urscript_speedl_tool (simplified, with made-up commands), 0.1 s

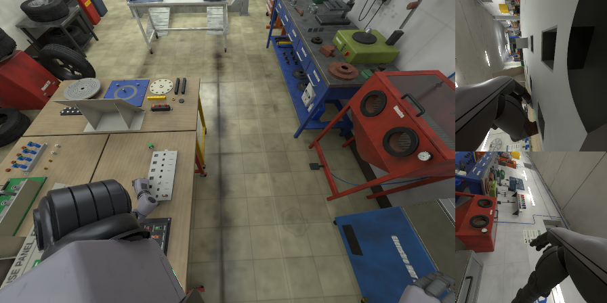R 507 493 -138, 95 30 -3, 19 -52 84, 96, tips 15 -12 123, 26 105 124, 5 106 125, -16 106 122, -40 102 103. L -549 908 269, -82 55 15, -8 15 -99, 12, tips 14 -28 124, 22 -66 125, 5 -44 71, -11 -40 63, -27 -37 56. Base. Camera 1763, 0 87 49, 100 0 0

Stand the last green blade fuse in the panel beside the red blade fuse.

right: speedl(in_tool([0.000, 0.000, 0.000, 0.00, 0.00, 0.00]), a=5)
right: rq_move(0)
right: set_thumb([0.000, 0.000, 0.000])
right: set_index([0.000, 0.000, 0.000])
right: set_middle([0.000, 0.000, 0.000])
right: set_ring([0.000, 0.000, 0.000])
right: set_little([0.000, 0.000, 0.000])
left: speedl(in_tool([-0.078, -0.018, -0.055, 0.00, 0.00, 0.00]), a=5)
left: rq_move(255)
left: set_thumb([0.000, 0.028, 0.011])
left: set_index([0.004, -0.024, 0.020])
left: set_middle([0.000, 0.000, 0.000])
left: set_ring([0.000, 0.000, 0.000])
left: set_little([0.000, 0.000, -0.012])
set_base([0.000, 0.000, 0.00])
